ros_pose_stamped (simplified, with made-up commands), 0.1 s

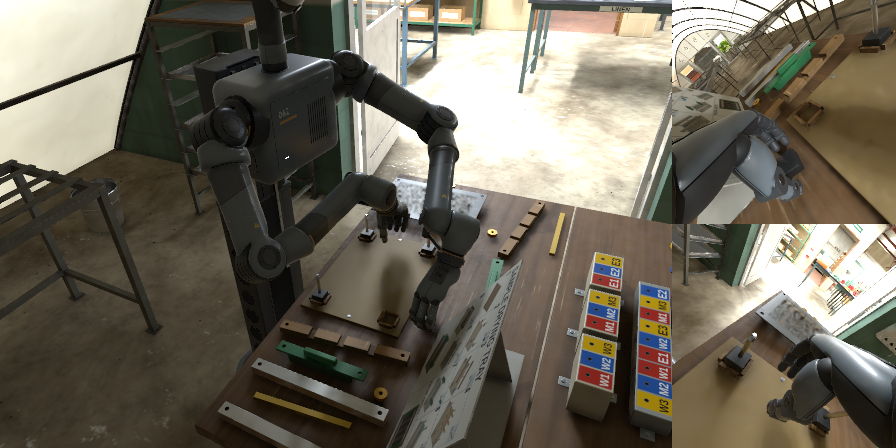R 286 138 62, 0 0 -100, -19 98 0, 44, tips 17 16 124, 26 77 125, 6 77 125, -15 77 121. L 523 -54 29, 0 0 -100, 2 100 0, 54, tips 17 -12 124, 27 -81 125, 6 -82 125, -16 -82 121. Base. Camera 920 -827 893, -54 62 -57, 78 62 -6
right_pose: {position: {x: 0.2862, y: 0.1377, z: 0.0623}, orientation: {x: 0.095, y: -0.995, z: 0.001, w: 0.000}}
right_gripper: {position: 0.0442}
right_thumb: {thumb_x: 0.0171, thumb_y: 0.0165, thumb_z: 0.1238}
right_index: {index_x: 0.0263, index_y: 0.0771, index_z: 0.1252}
right_middle: {middle_x: 0.0056, middle_y: 0.0773, middle_z: 0.1250}
right_ring: {ring_x: -0.0153, ring_y: 0.0770, ring_z: 0.1213}
left_pose: {position: {x: 0.5228, y: -0.0540, z: 0.0291}, orientation: {x: -0.012, y: -1.000, z: -0.002, w: 0.000}}
left_gripper: {position: 0.0537}
left_thumb: {thumb_x: 0.0171, thumb_y: -0.0116, thumb_z: 0.1239}
left_index: {index_x: 0.0267, index_y: -0.0814, index_z: 0.1248}
left_middle: {middle_x: 0.0056, middle_y: -0.0823, middle_z: 0.1251}
left_ring: {ring_x: -0.0158, ring_y: -0.0824, ring_z: 0.1214}
base: {forward: 0.0000, left: 0.0000, turn_left: 0.000}

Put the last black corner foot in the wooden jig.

right_pose: {position: {x: 0.2847, y: 0.1379, z: 0.0637}, orientation: {x: 0.095, y: -0.995, z: 0.001, w: 0.000}}
right_thumb: {thumb_x: 0.0171, thumb_y: 0.0166, thumb_z: 0.1238}
right_index: {index_x: 0.0266, index_y: 0.0771, index_z: 0.1251}
right_middle: {middle_x: 0.0056, middle_y: 0.0774, middle_z: 0.1249}
right_ring: {ring_x: -0.0155, ring_y: 0.0766, ring_z: 0.1213}
left_pose: {position: {x: 0.5230, y: -0.0539, z: 0.0286}, orientation: {x: -0.012, y: -1.000, z: -0.002, w: 0.000}}
left_gripper: {position: 0.0516}
left_thumb: {thumb_x: 0.0172, thumb_y: -0.0150, thumb_z: 0.1239}
left_index: {index_x: 0.0260, index_y: -0.0790, index_z: 0.1248}
left_middle: {middle_x: 0.0056, middle_y: -0.0794, middle_z: 0.1251}
left_ring: {ring_x: -0.0155, ring_y: -0.0795, ring_z: 0.1214}
base: {forward: -0.0003, left: 0.0000, turn_left: 0.000}
